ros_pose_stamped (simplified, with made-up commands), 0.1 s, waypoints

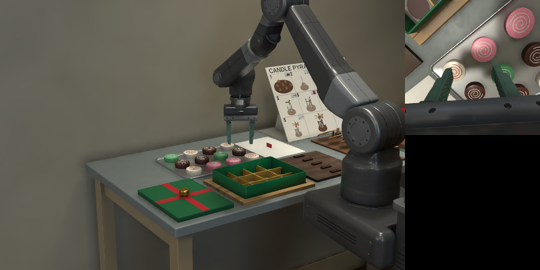R 659 43 84, -1 0 -100, 43 90 0, 62. Base. Camera -1036 982 685, 87 -41 -29, -43 -90 -1
pose: {position: {x: 0.6589, y: 0.0435, z: 0.0842}, orientation: {x: -0.222, y: -0.975, z: -0.001, w: 0.003}}
gripper: {position: 0.0619}
base: {forward: 0.0000, left: 0.0000, turn_left: 0.000}

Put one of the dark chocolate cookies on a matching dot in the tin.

pose: {position: {x: 0.7056, y: 0.0208, z: 0.0802}, orientation: {x: -0.289, y: -0.957, z: 0.001, w: -0.002}}
gripper: {position: 0.0609}
base: {forward: -0.0006, left: -0.0003, turn_left: 0.000}
